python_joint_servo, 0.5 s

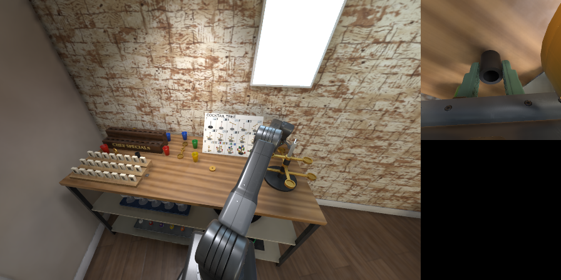R joints 22 79 19 11 77 -64, 776 -319 811, 16 14 -98, -64 76 0, 31. Torso joints 429. Base. Head 9 36. Camera -80 11 1487, 80 12 -58, 15 -99 0
arm.servo_j([0.390, 1.376, 0.329, 0.192, 1.344, -1.124])
arm.gripper.move(0.031)
torso.move(0.429)
base.move(0.000, 0.000, 0.000)
head.move(0.149, 0.620)

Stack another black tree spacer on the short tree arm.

arm.servo_j([0.396, 1.284, 0.367, 0.193, 1.396, -1.121])
arm.gripper.move(0.026)
